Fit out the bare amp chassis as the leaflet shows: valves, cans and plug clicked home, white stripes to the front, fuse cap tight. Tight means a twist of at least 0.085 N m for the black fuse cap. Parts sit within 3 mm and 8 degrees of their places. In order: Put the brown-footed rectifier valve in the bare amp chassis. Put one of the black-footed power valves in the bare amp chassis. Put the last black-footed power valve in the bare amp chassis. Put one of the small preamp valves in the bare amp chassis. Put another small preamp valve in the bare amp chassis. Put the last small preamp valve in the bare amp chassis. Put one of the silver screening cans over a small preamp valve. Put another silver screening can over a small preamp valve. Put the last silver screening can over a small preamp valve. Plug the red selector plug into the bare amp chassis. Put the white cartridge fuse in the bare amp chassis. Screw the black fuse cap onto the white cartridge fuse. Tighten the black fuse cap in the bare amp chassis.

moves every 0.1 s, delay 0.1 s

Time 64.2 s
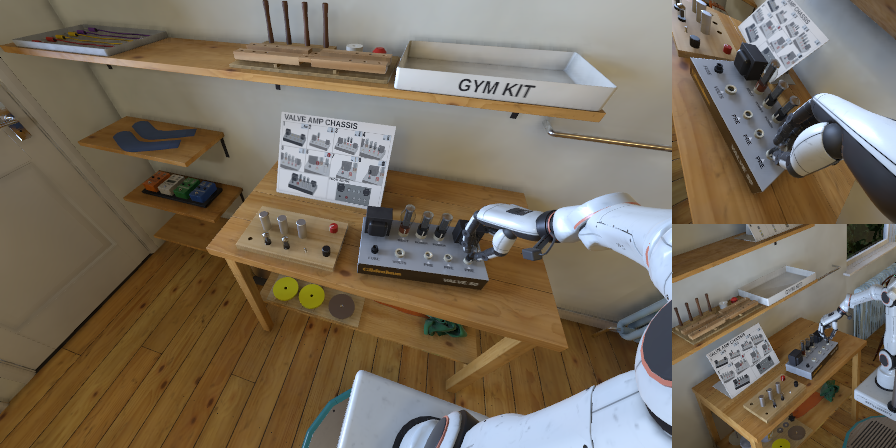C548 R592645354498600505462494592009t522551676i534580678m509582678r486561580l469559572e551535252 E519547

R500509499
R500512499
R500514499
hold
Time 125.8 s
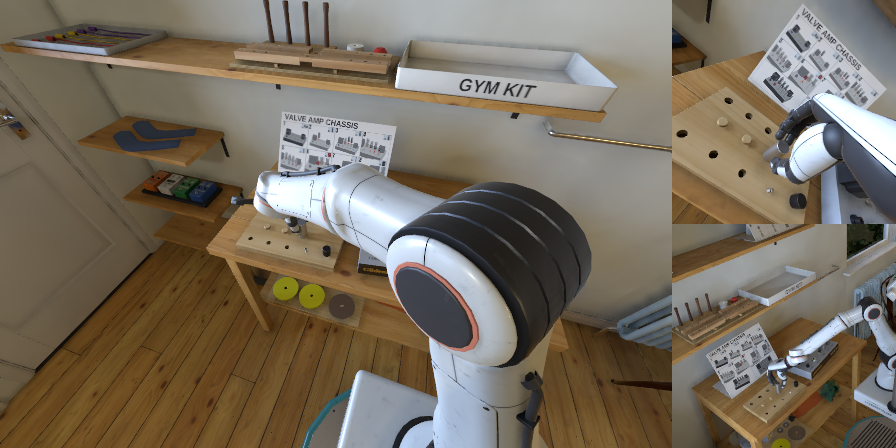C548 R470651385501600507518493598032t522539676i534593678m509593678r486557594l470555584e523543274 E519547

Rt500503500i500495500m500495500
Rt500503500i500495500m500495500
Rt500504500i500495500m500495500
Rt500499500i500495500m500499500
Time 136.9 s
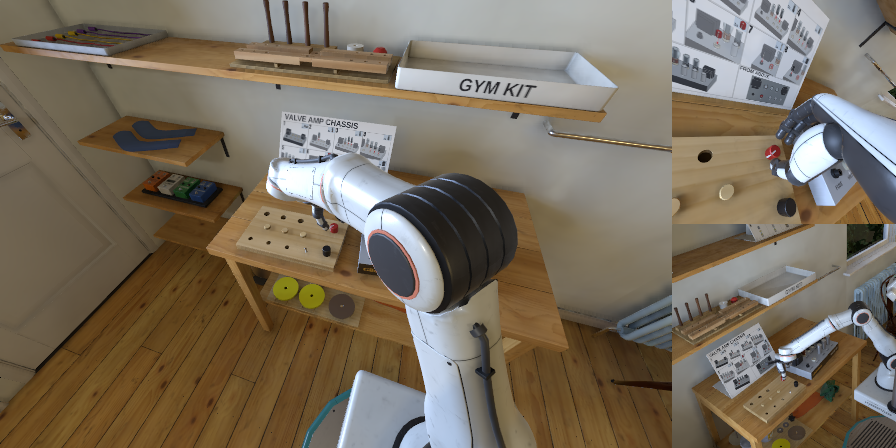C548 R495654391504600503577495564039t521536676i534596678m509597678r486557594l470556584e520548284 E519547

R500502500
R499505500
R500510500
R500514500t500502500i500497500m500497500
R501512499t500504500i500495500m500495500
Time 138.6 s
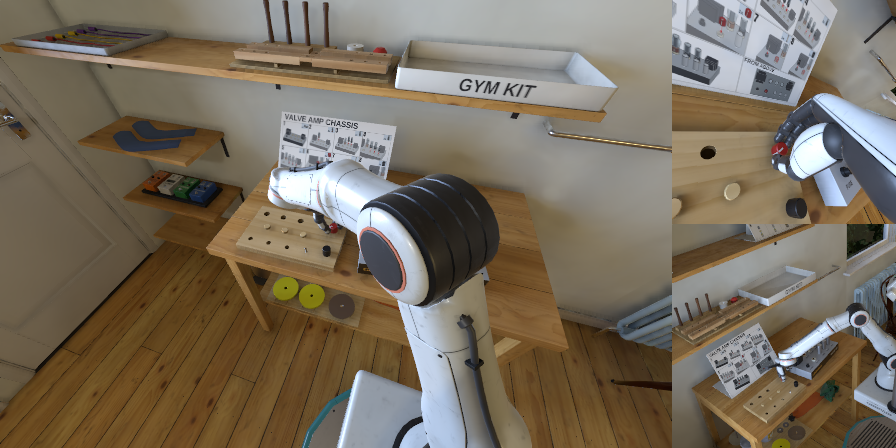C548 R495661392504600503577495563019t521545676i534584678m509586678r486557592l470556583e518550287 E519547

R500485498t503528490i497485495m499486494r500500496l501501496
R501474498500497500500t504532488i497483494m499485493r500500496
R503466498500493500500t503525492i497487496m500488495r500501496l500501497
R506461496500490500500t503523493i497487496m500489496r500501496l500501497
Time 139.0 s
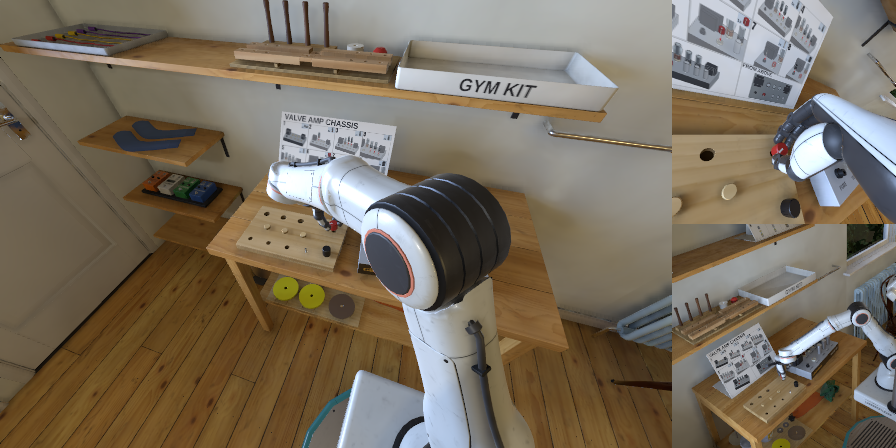C548 R495651391504600503574495567017t521545676i534583678m508585678r486557586l470557578e522547282 E519547

R510458493500487500500t503526491i497486495m500487494r500501496l500501497
R515461490500485500500t504530489i497484494m499486493r500501496l500501497
R519467487500484500500t504533487i497482493m499484492r499501497l500501497
R523473485500484500500r499501497
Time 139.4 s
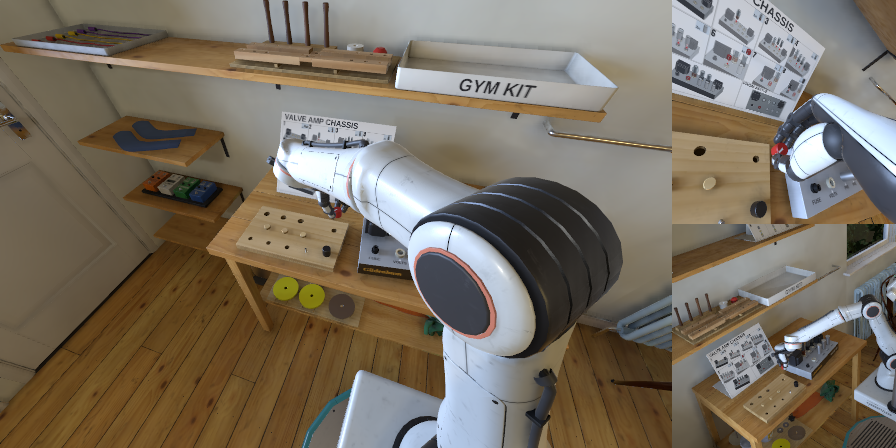C548 R500636388503600504559495580017t521545676i534583678m509585678r486558582l469558574e532539269 E519547

R527478483500484500500r499502498l500501498
R529484481500483501500
R530489480499483501500
R532494479499483500500
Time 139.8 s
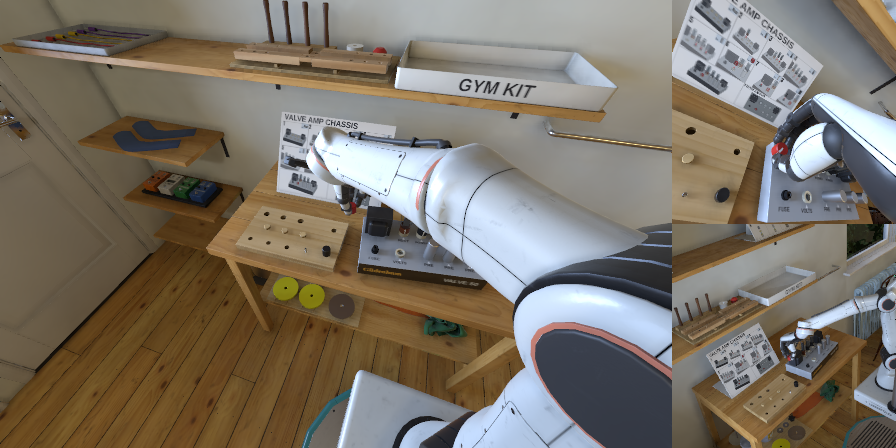C548 R513628380502600504533495594017t521546676i534583678m509585677r485560580l469560572e542535252 E519547

R532498480500483500500
R532501480500484500500
R529502481500486501500
R527503482499486500500
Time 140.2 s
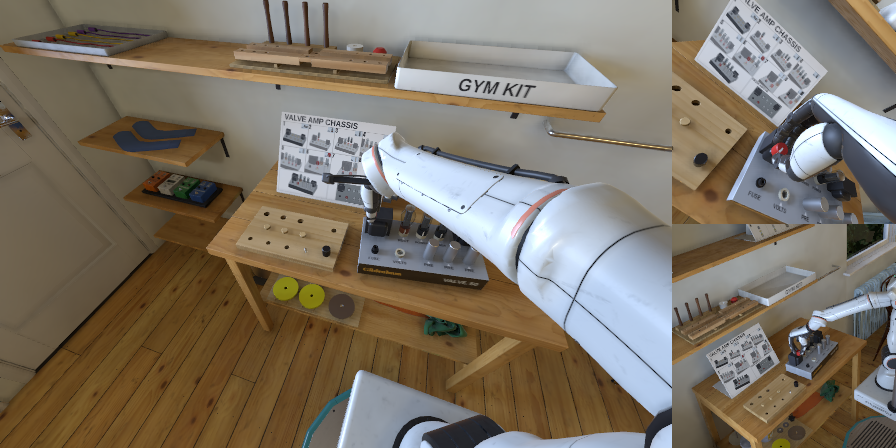C548 R525628373501600505511495599017t521546676i534583678m509585677r485560580l469560572e546535238 E519547

R526505484499487500500
R524507485500488500500
R523509485500489500500
R523513485500489500500
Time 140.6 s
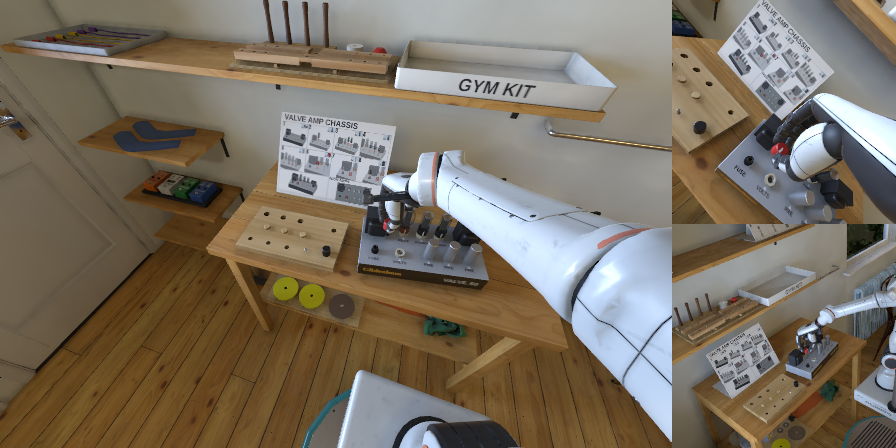C548 R535631366500600505491495599017t521546676i534583678m509585677r485560580l469560572e545536232 E519547

R522519486499489500500
R517522490499491500500
R511523493500493500500
R505520496500495500500
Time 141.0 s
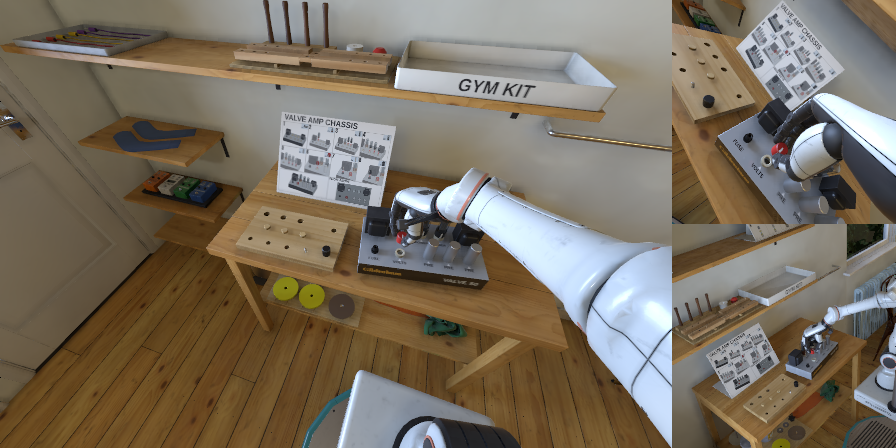C548 R544640361499600505475495597017t521546676i534583678m509585677r485560580l469560572e543535234 E519547

R503516498499497500500
R501509499
Rt505530490i496483494m499486494r500502499
Rt504523492i497487495m500489495
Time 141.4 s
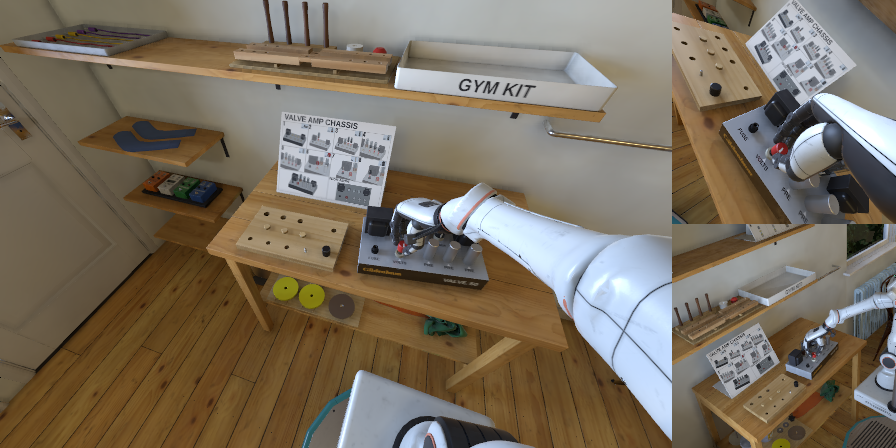C548 R544645360498600504473496596017t521546676i534583678m509585678r485560580l469560572e543535237 E519547

hold
R501499499501499500500
Rt503523493
R500501500500501500500
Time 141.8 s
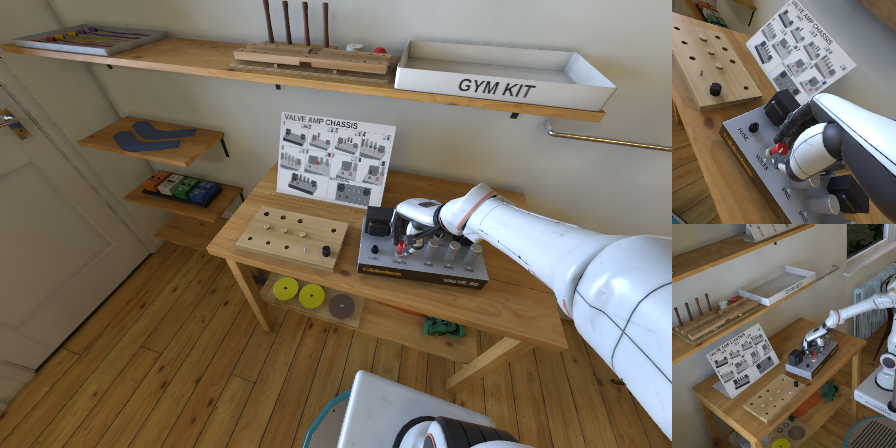C548 R545645360499600504472495596018t522545676i534583678m509585678r486562579l469560572e543535237 E519547

R498503503499502500500
R498504503
R500503501499501500500
R500504499
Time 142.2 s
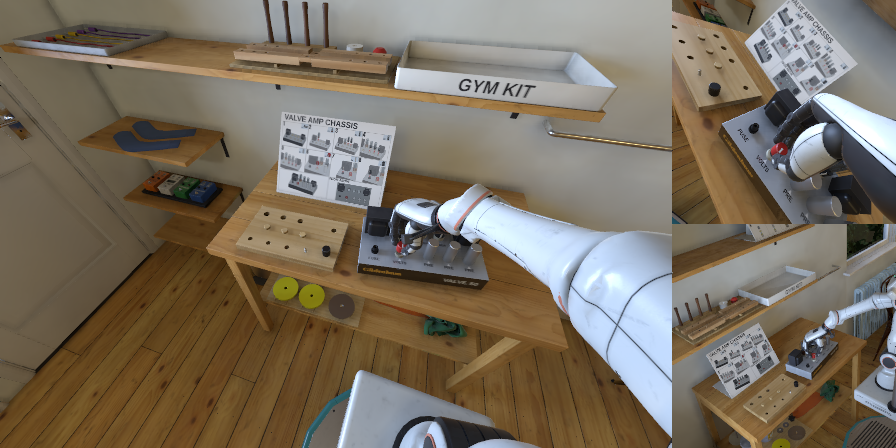C548 R544646361499600503474497596018t522545676i534583678m509585677r486562579l469560572e544535239 E519547

R500505499
R500506499
R501505499t504526491
R501507499t504529490i497485495m499488495
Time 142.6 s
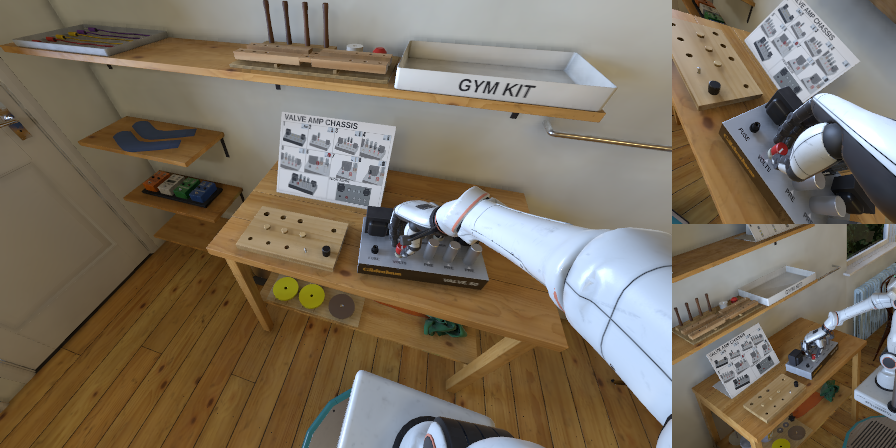C547 R544648361499600503474497597018t522545676i534583678m509585677r486562579l469560572e544535240 E519547

R501511499t505532488i496484494m499486494
R500512499t505534487i496483493
R500512499t503533488m499485493
R500511499m499485493
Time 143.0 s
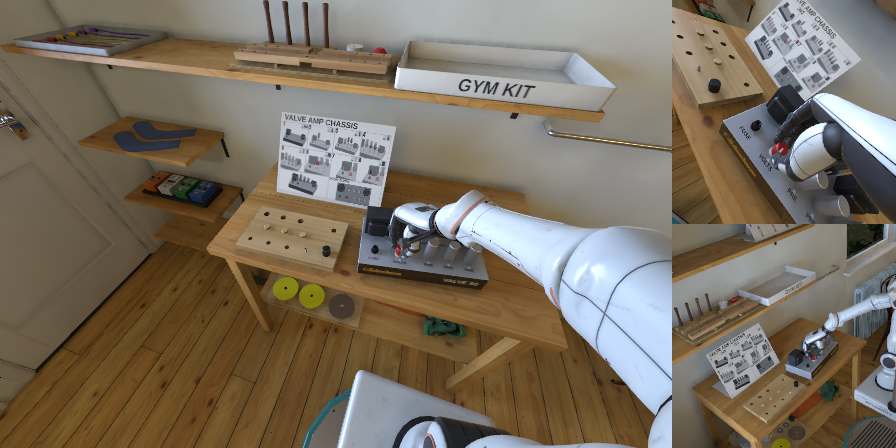C547 R544650362499600503474496597017t522545676i533583678m509584677r486562579l469560572e544535241 E519547

hold
R501508499
R501505499
R500501499
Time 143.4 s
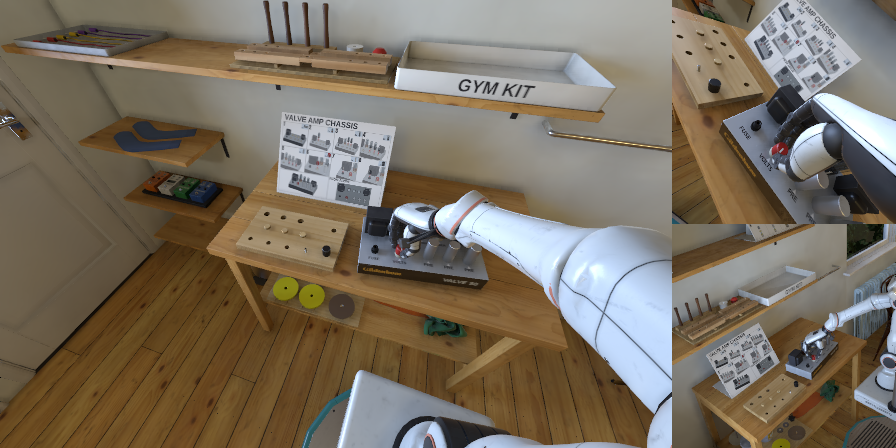C547 R544650361499600503474497597017t521545676i533583678m509584677r486562579l469560572e544535241 E519547

R500498499
R501497499
hold
hold
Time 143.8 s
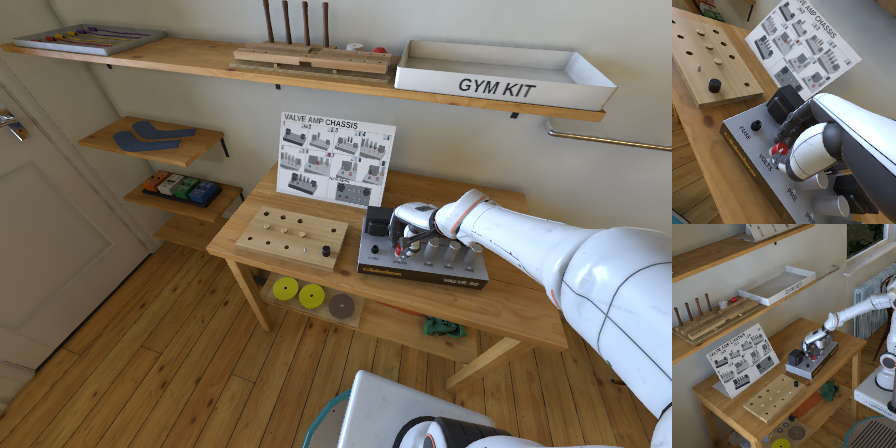C548 R544649361499600503474497597017t521545676i534583678m509585677r486562579l469560572e544535240 E519547

R501498500t502517495i499491497m500492497
R500499500t500501500i500499500m500499500
Rt500499500i500501500m500501500
Rt500499500i499502500m500502500
Rt500499499i499502499m500502499
Rt500498500i500503500m500503500
R501500499t500493500i500511500m500509500r500498505l501498505
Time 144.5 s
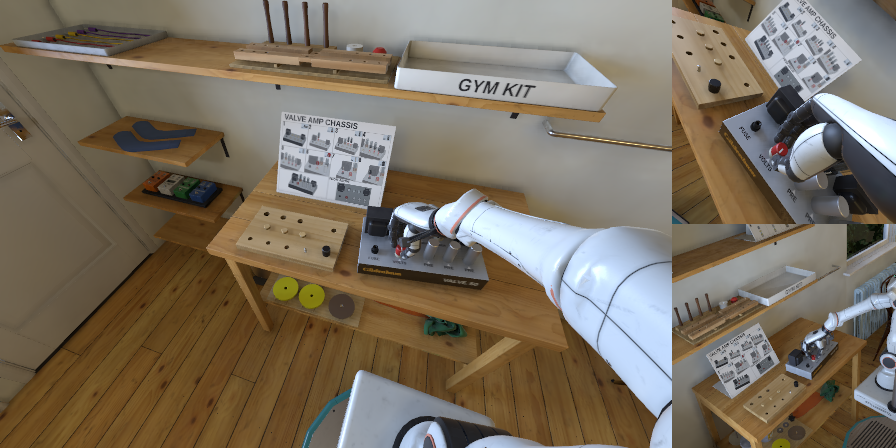C548 R544649361499600503474497597023t521542676i533586677m509587677r486562579l469560572e544535240 E519547

Ri500510500
Rt500496500i500507500r500497510l501497508
R500495500t500500501r500499506l500499505
R500489500t500501500r500501505l500500504
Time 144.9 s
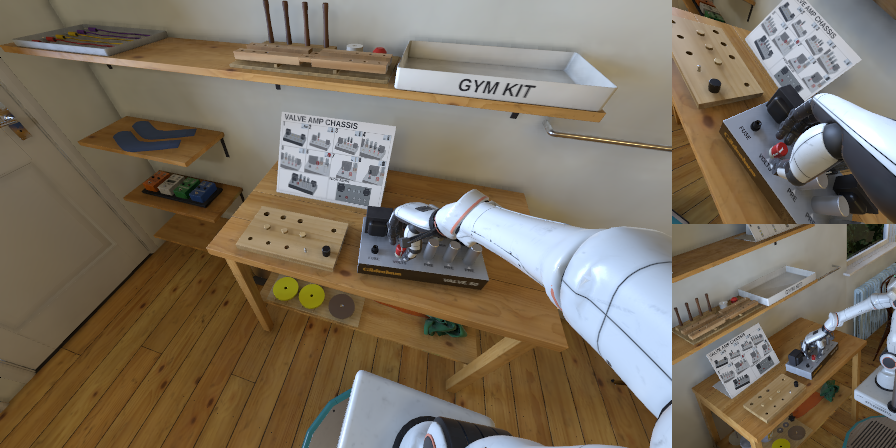C548 R544649361499600503474497597038t521536676i533596678m509596678r486559587l469557579e544535240 E519547

R498478500t500501500r500500503l501500502
R494468500r500500503l501500502
R486465501l501500502
R480467502r500499502l500500502
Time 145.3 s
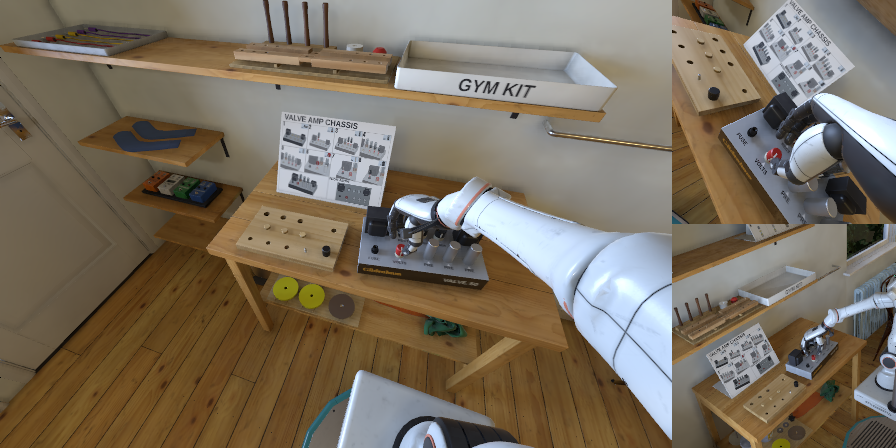C548 R542638361499600503474496597038t521537676i534596678m509596678r486559591l470556582e543535234 E519547

R484479502l500499502
Rr500499501
Rr500499501l501499501
R501500499
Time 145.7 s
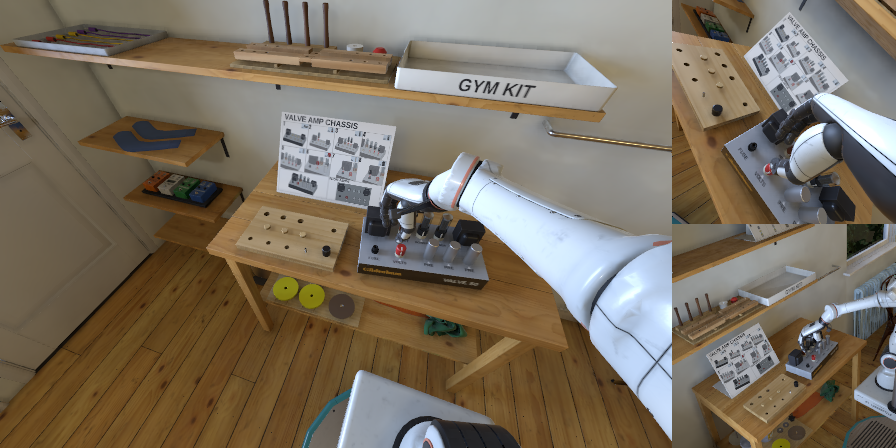C548 R536631362499600503474497597038t521537676i534596678m509596678r486558593l469555584e544536232 E519547

hold
hold
hold
R500500500
hold
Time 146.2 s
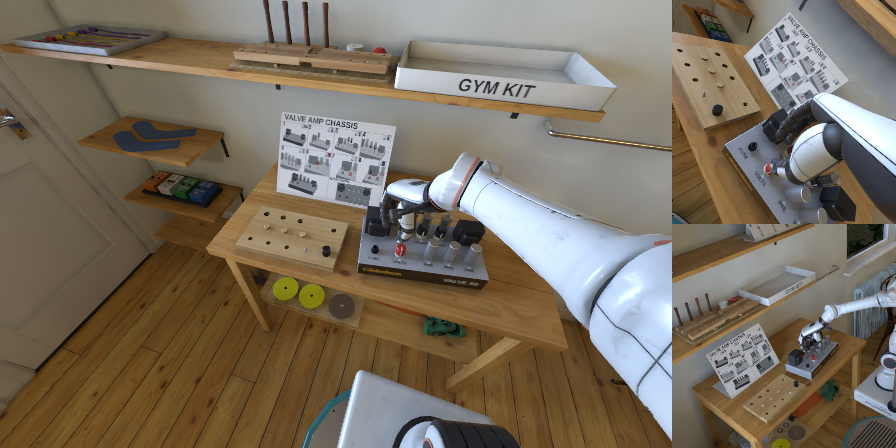C548 R536631362499600503474497597038t521537676i534596678m509596678r486557594l470555585e544536232 E519547

R500500500
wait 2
Ri500501501
Rt500491502i499512503m499491495
Rt500473503i496527503m498472472
Rt500457501i492542500m499466448
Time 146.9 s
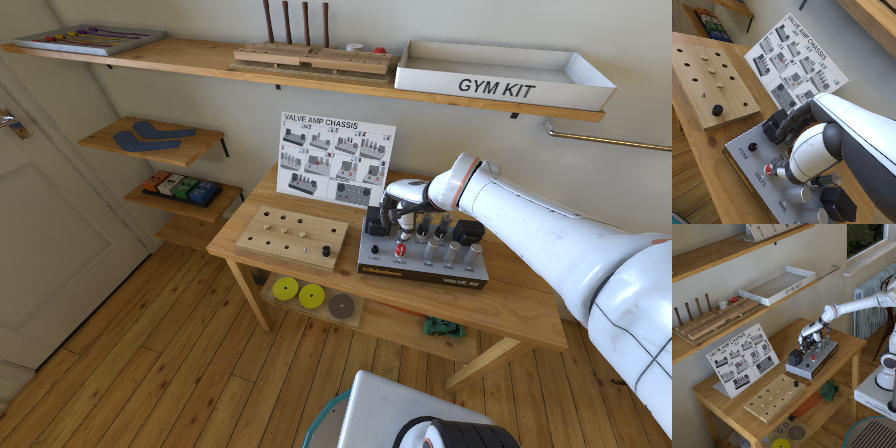C548 R536631362499600503474497597048t521527678i532609681m507584669r486557594l470555585e544536232 E519547

Rt501463498i493538496m501478441
Rt501473496i492525495m502495458
Rt500487497m501501480
Rm501500493
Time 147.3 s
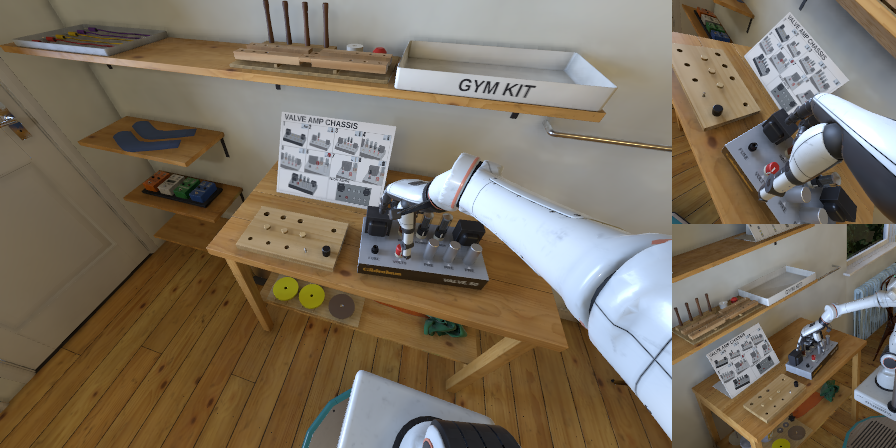C548 R536631362499600503474497597097t522487676i523648676m509563608r486557594l470555585e544536232 E519547

hold
hold
R495497500t500506502i500491502
R488495501501500499500t500512502i500486502
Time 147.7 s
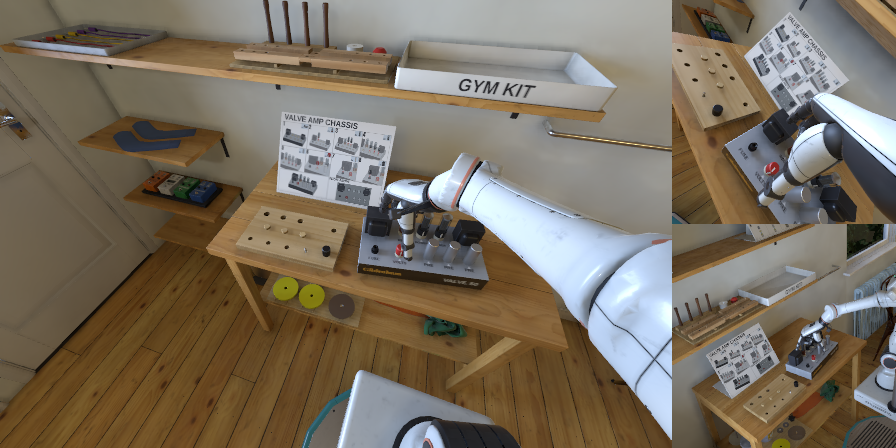C548 R535631362499600503474497597098t521485675i522647677m509562605r486557594l470555585e544536232 E519547

R480497502501499498500t500515501i499483501
R473501502501499498500i499488500
R465504504502500498500t500508499i500489500
R458507504503500497500t500511500i500488500
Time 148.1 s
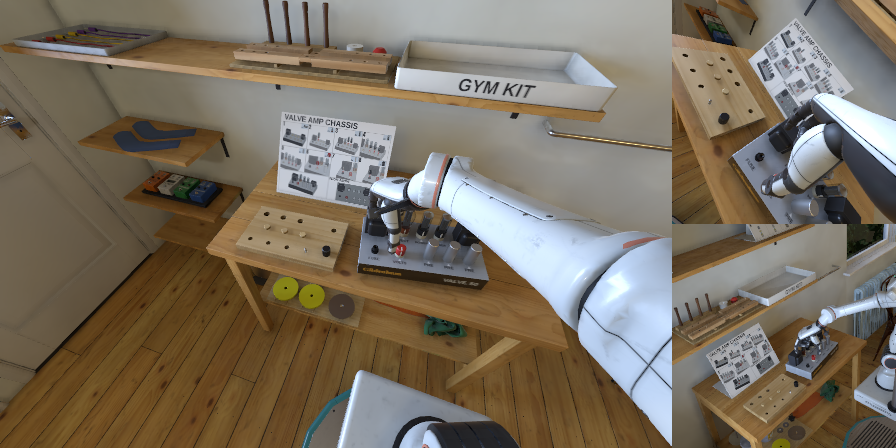C548 R524631364502600504474496596072t521501676i521627678m509562605r486557594l470555585e546536233 E519547

R452509505503499496500t500514500i500488500
R450510505503499496500t500513500i500489500
R449511505503500495500t500511500i500488500
R449513505503500495500t500510500i500488500
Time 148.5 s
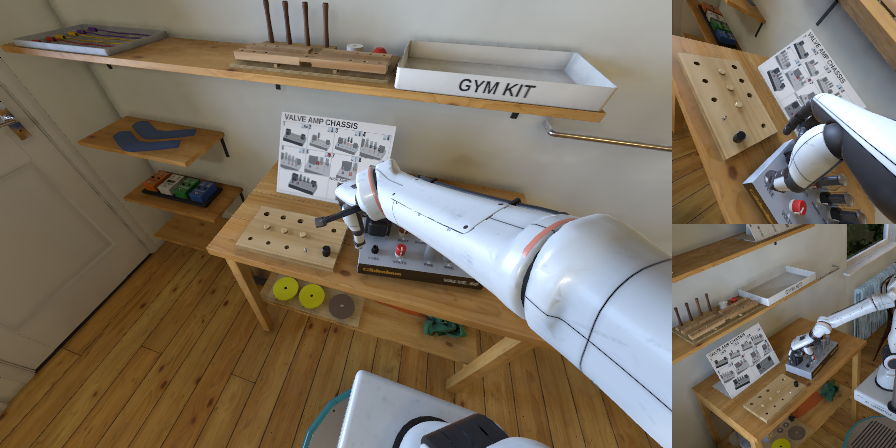C548 R502636366511599508473495596049t521516676i521612678m509562605r486557594l470555585e546535242 E519547

R450515505502499495500t500510500i500488500
R452517505501499495500t500510500i500488500
R456519505501499496500t500510500i500488500
R463520504501499497500t500510500i500487500
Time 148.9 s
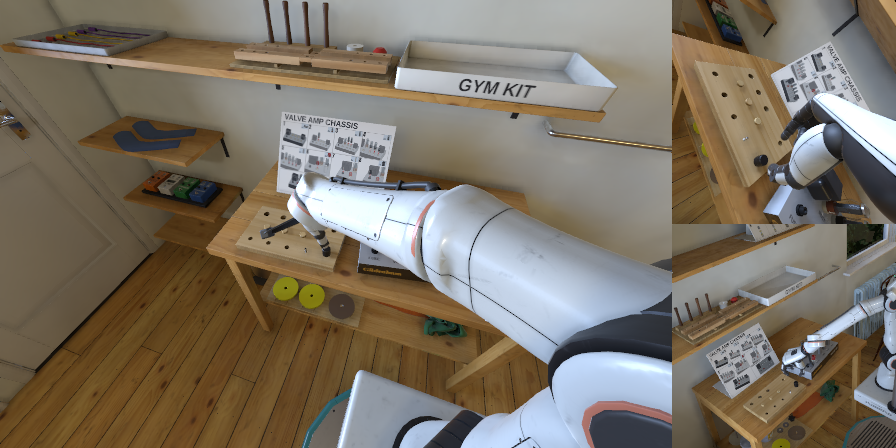C548 R482644369519598510472496596030t521528677i521597678m509561605r486557594l470555585e537536256 E519547

R474520503501500498500t500510500i500494500
R483521502500500499500t500511500i500494500
R492519501500499500500t500511500i500496500
R498516500t500501499i501494499
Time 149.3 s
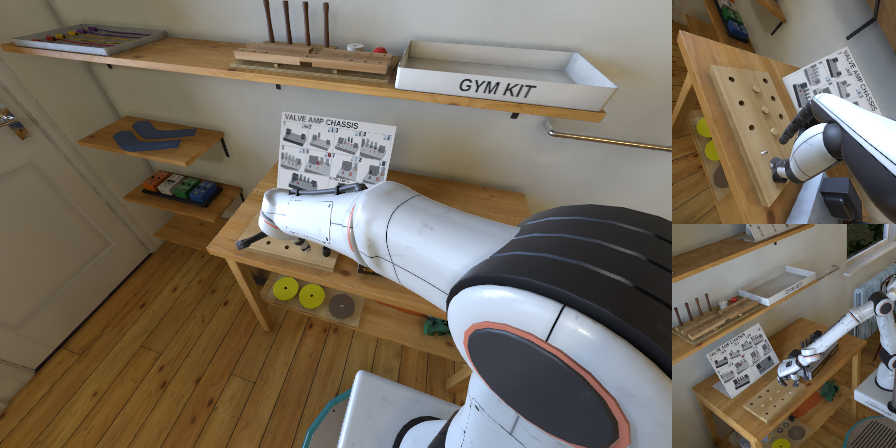C548 R473653370522597510471497596012t521541677i522588679m509561605r486557594l470555585e529538263 E519547

R500509499t501511497i502485496m500500497r500500497l500501497
Rt500503500i500500499m499500500r499500500l500501500
Rt500506499i500496499m500500499r500500499l500500499
Rt501512497i502491497m500500497r500501497l501500498
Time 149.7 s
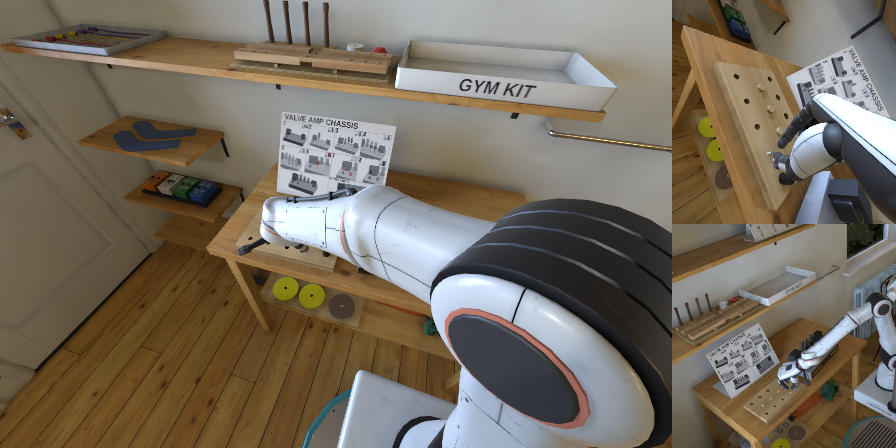C548 R473655370522597510471497596003t522547676i523582677m509562605r486557593l470556584e529539264 E519547

R501499499t499499501i499505502m500500501r500500501l501499501
Rt499496502
R501499499
Rl500500501
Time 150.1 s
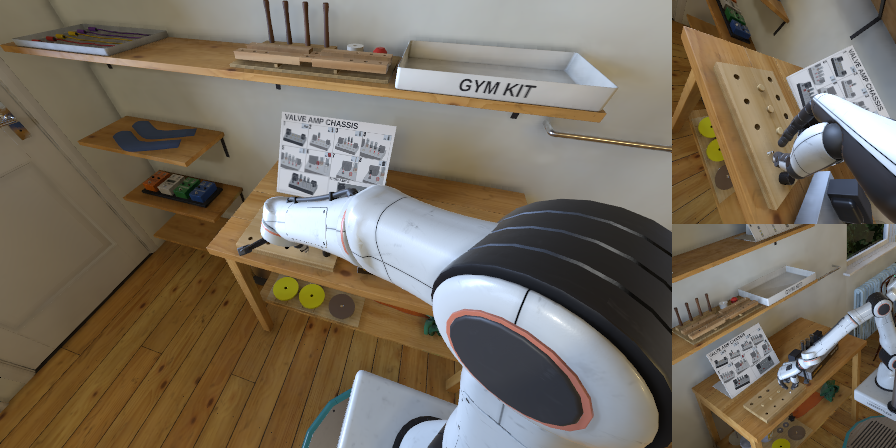C548 R473655370522597510471496596005t521547676i522585678m509562606r486557594l470555585e529539264 E519547

hold
Ri500501500
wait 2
R502503499
R503508498
R503511498
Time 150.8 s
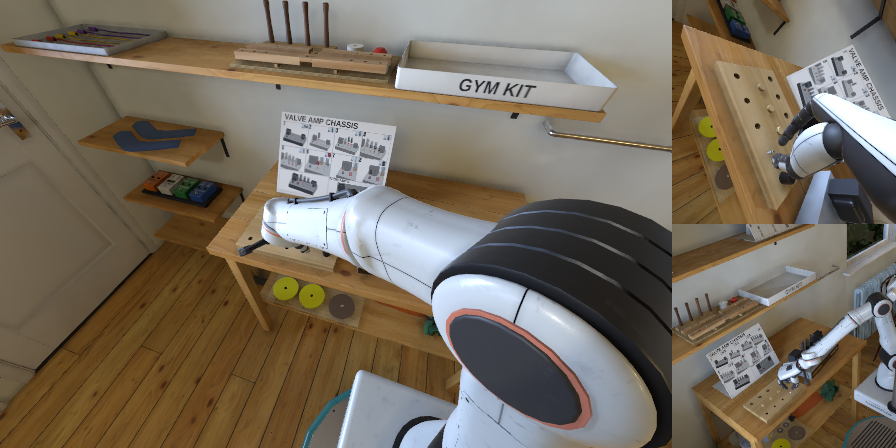C548 R473657369522597510471496596006t521546677i522586678m509562606r486557594l470555585e528539265 E519547

R501511499t500503500i500497500
R501509499t500505500i500495500
R501506499t500505500i500494500
Rt500505500i501494500
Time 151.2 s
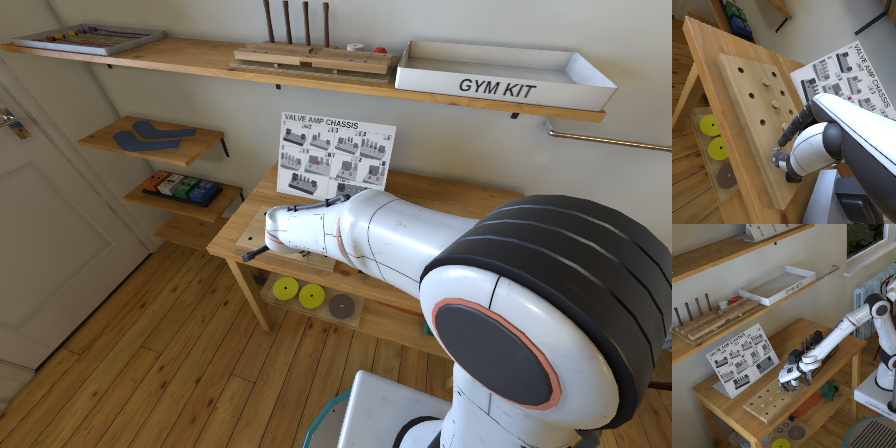C548 R473661369522597510471497596000t521550677i522582678m509562606r486557594l470555585e527539266 E519547

Rt500505500i501494500
Rt500505500i501494500
Rt500501499i500498499
Rt501504498i501495497m500500499r500500499l500501499
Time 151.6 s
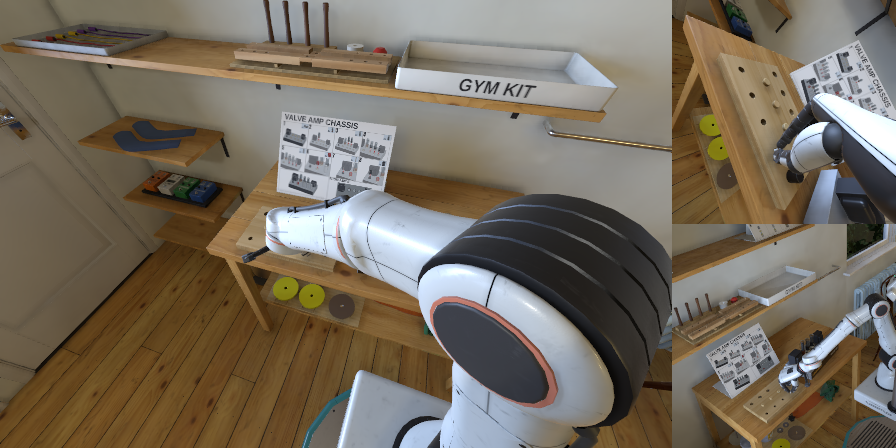C548 R473661369522597510471496596000t521553677i523578679m509562606r486557594l470555585e527539266 E519547

Rt501508497i501491496m500500495r500500496l501500496
Rt501511497i501490497l501501496
Rt501510497m500500495r500500496l501501496
Ri502490497m500500495r500500496l501501496
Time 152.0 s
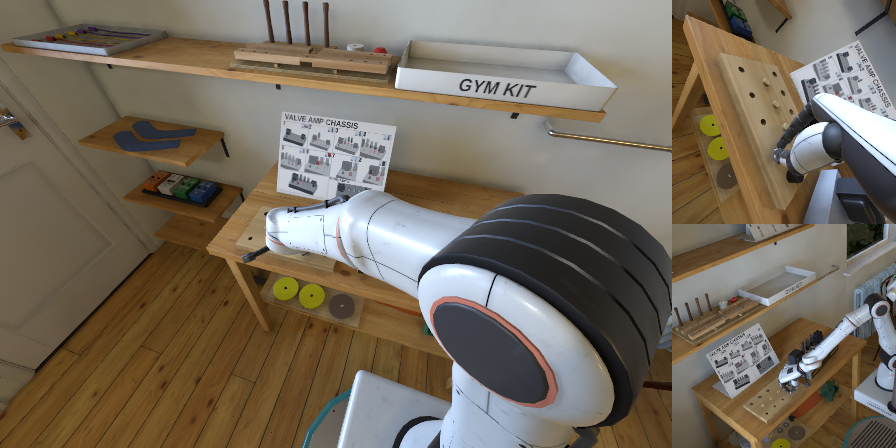C548 R473661369522597510471496596000t521555676i523577678m509562601r486557590l470556581e527539266 E519547

Rr500500496
R500498499m500500496r500501496l501501497
R500490499m500500496r500501496l500501497
R501481499
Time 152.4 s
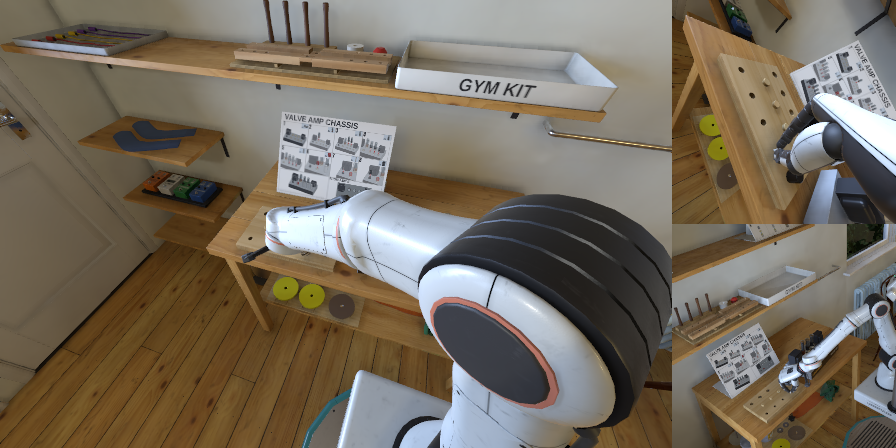C548 R473660369522597510471496596000t521555676i524577678m509562595r486558585l470557577e528539266 E519547

R506477499502501500500m500500496r500501496l500501497
R512478498503502501500m500501496l500501497
R520479496504502502500
R529479495506502502500m500501497r499502498l500501498
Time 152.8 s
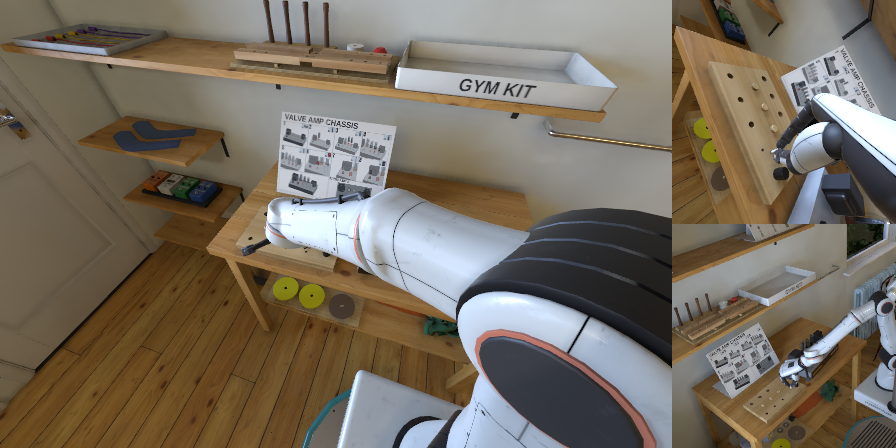C548 R478650369520597514473492596000t521555676i524577678m509563590r486558581l469559573e534537259 E519547

R539480494507503502500
R546481493507504503500
R548484493505505502500m500501500r500502499
R549485493501505500500
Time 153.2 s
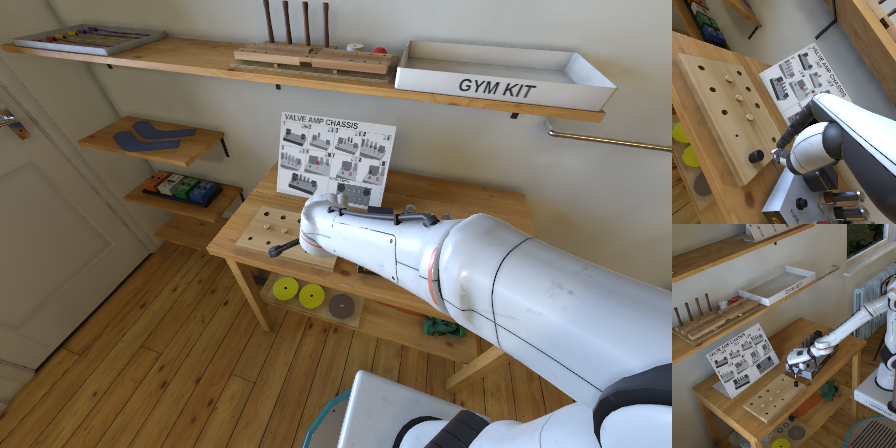C548 R499641366517596523480481596000t521555676i524577678m509564589r486561580l469559572e545535244 E519547

R548487495497505499500
R545489496494505498500
R539493497493504497500
R534495497493503496500
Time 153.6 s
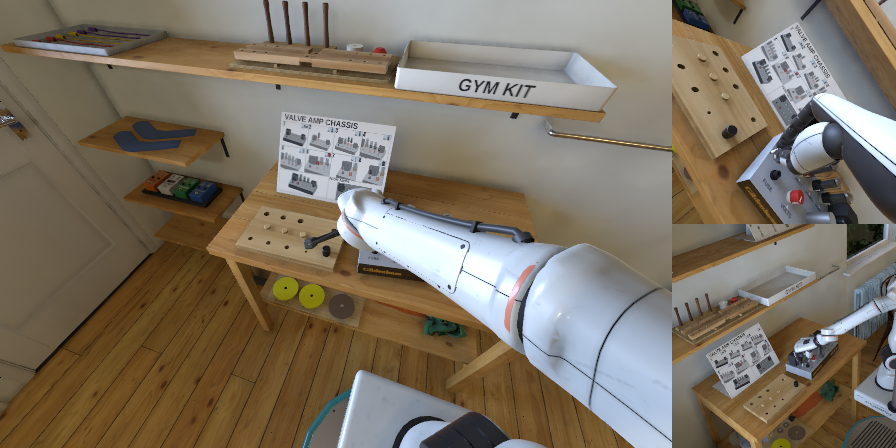C547 R516637365519597516485487598000t521555676i524577678m509564589r486561579l469559572e548535235 E519547

R527500498495502497500
R520503499496502498500
R512509499497501498500
R506511499
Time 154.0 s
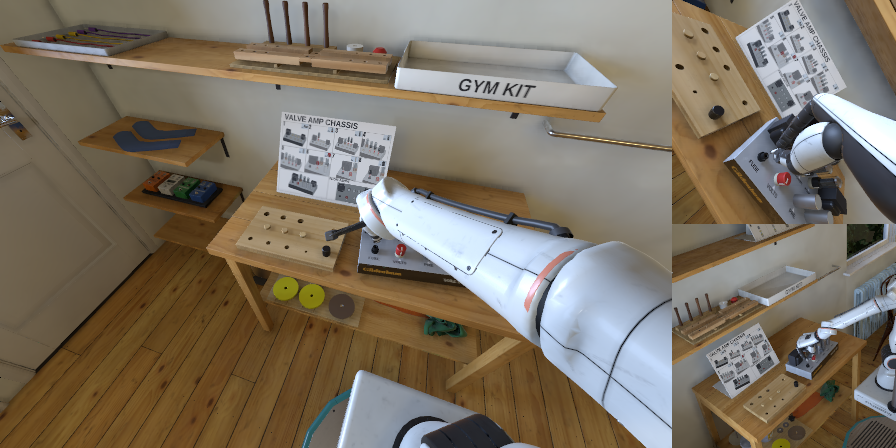C548 R525640364523597509486494599000t521555676i524577678m509564589r486561579l469559572e547535235 E519547

R503508499499501499500
hold
hold
hold
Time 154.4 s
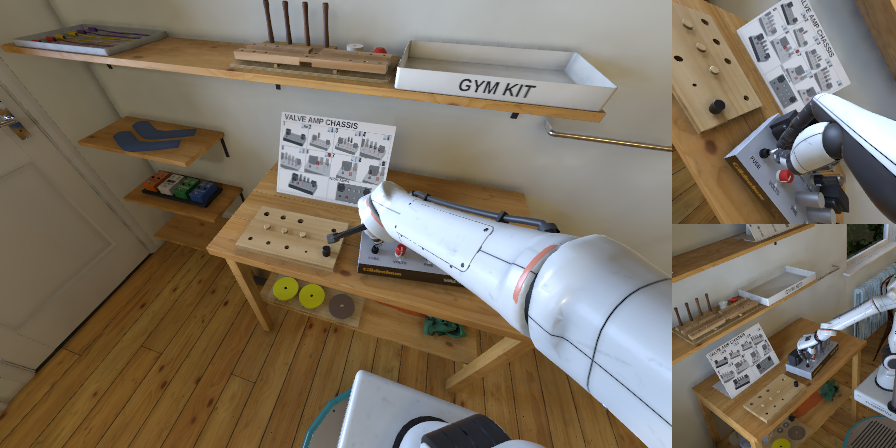C548 R526641363523597508487495599000t521555676i524577678m509564589r486561579l469559572e547535237 E519547

R502501500503500502500
R502503500505500503500t502508497
R502504499504500502500
R501503499
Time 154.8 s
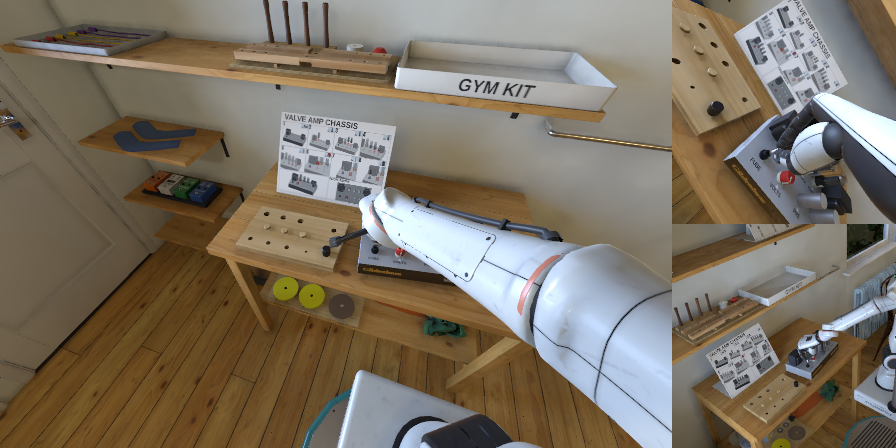C548 R526643364521597513488490599000t522554676i524577678m509564589r486561579l469559572e547535235 E519547

R500502499
R500503499
R501504499
R501503499
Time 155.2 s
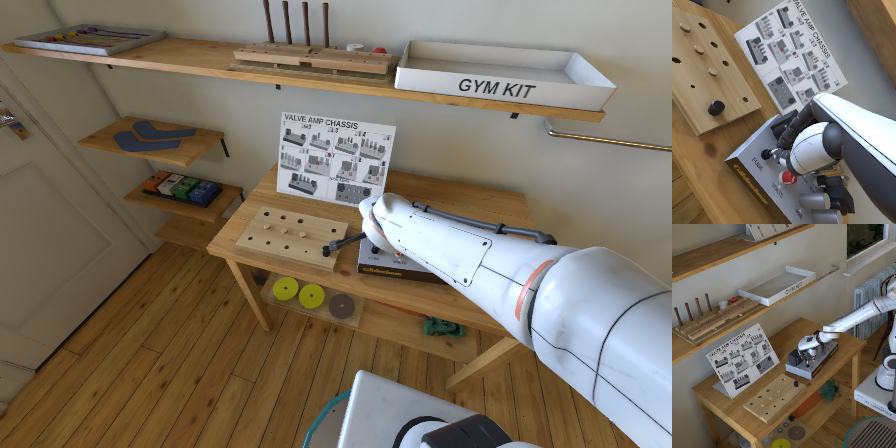C548 R526644364521597513488490599000t522554676i524577678m509564589r486561579l469559572e547535236 E519547

R501502500
hold
hold
hold
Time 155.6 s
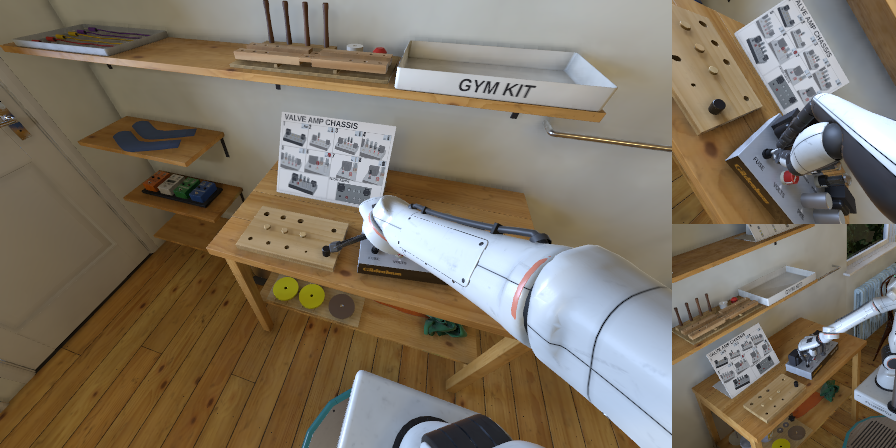C548 R526645364521597513488490599000t522554676i524577678m509564589r486561579l469559572e547535236 E519547

R500503499
R500507499
R501508499
R501506500t502506498i501493497
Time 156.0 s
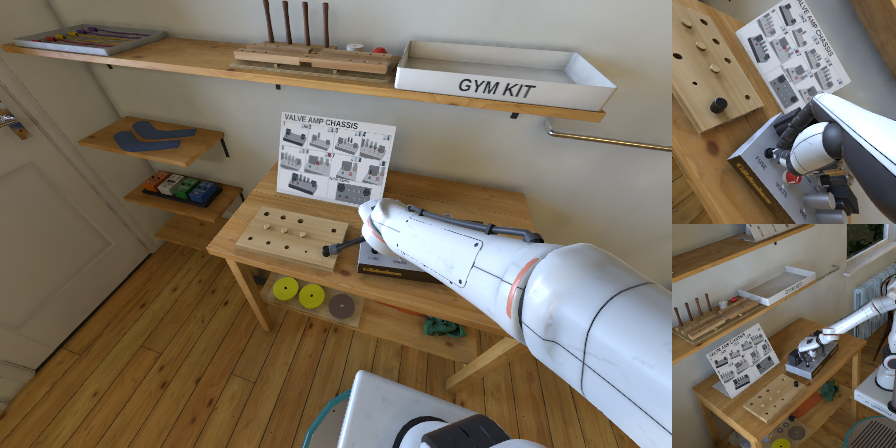C548 R526647364521597513488490599000t522554676i524577678m509564589r486561579l469559572e547535238 E519547

R501504500t500502499i500497499
R501502499t500499500i500501500
Ri500502500
Rt500499500i500502500
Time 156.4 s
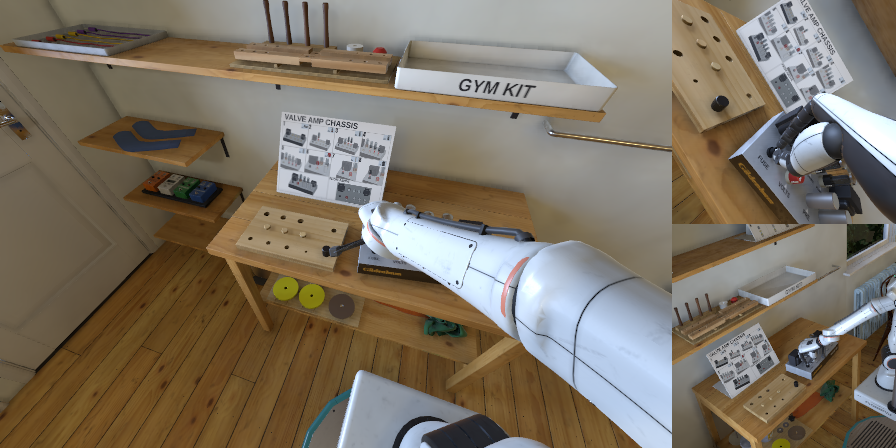C548 R526649364521597513488490599000t522552676i524578678m509564589r486561579l469559572e546535239 E519547

Rt500498500i500503500
Rt500494500i499508500m500499502r500499502l500499502
Rt500493500m500501505
Rt500496500m500499507r500497508l500499506
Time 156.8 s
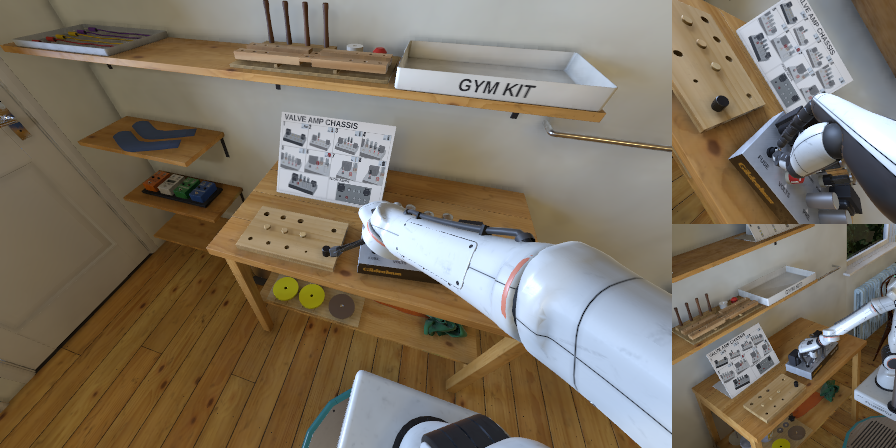C548 R526649364521597513488489599005t522547676i523584678m509564591r486560581l468558573e546535239 E519547

Rt500499501i499502500m500498511r500498505l502496506
R500495500r500498509l501498508
R499491500m500501505r500499507
R494488500m500500503r500499506l500501504
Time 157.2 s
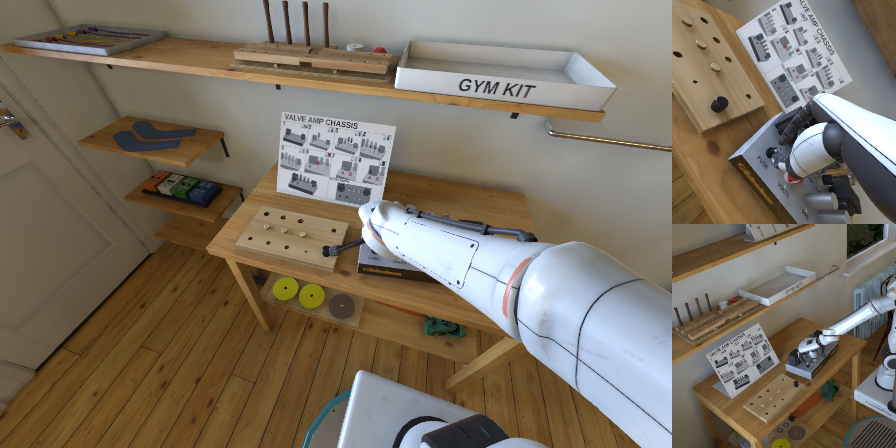C548 R526647364521597513488489599007t522546677i522587678m509562602r486557591l469556582e547535238 E519547

R485487501m500500503l501500502
R469488503l501500502
R460491503r500500501l501499501
R472495502
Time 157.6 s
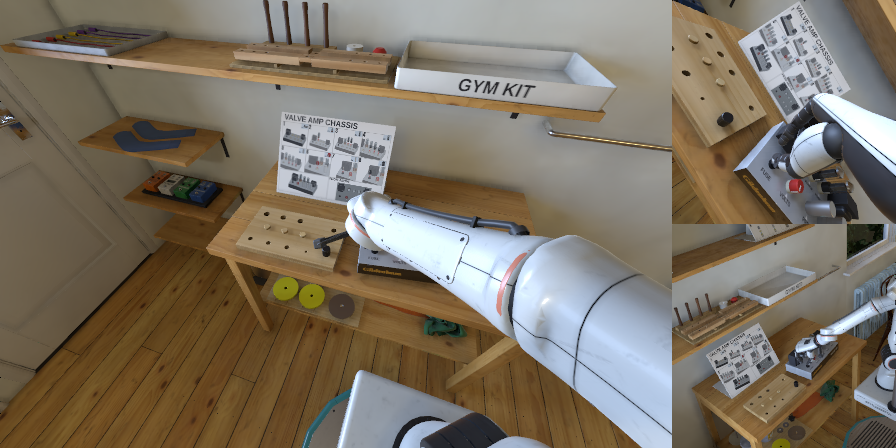C548 R514642365521597513488489599007t522546677i522587678m509562605r486557594l470556584e547535240 E519547

R490498500
hold
hold
Rt500498500i500503501m499500502
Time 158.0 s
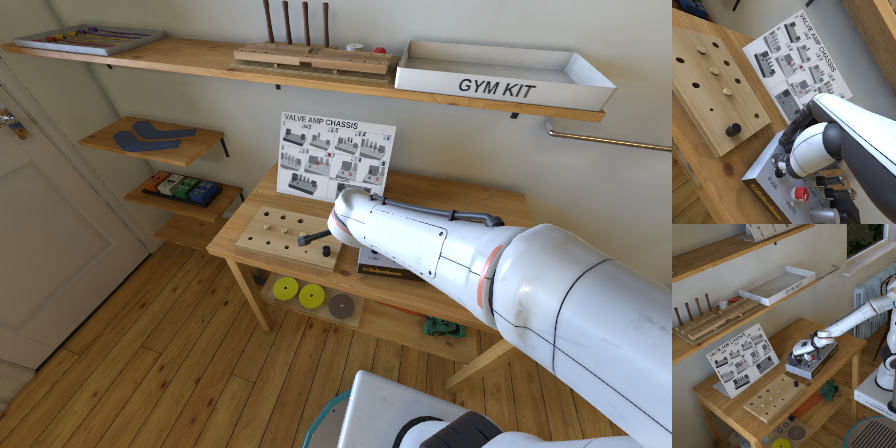C548 R511642365521597513488490599007t522546677i522587678m509562605r486557594l470555584e546535241 E519547

Rt499485502i500518503m499501516
Rt499464503i502535504m498514545
Rt500453501i505543501m497554566
Rt501454497i510537498m498581554
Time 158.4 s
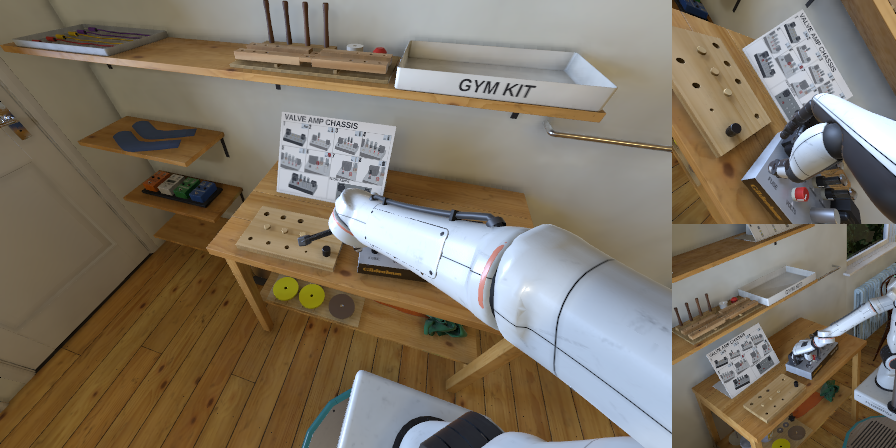C548 R511642365521597513488490599064t521514680i524621682m507577652r486557594l470555584e546535241 E519547

Rt501470495i509528495m502571526
Ri506516496m503534502
Rm503512499
hold
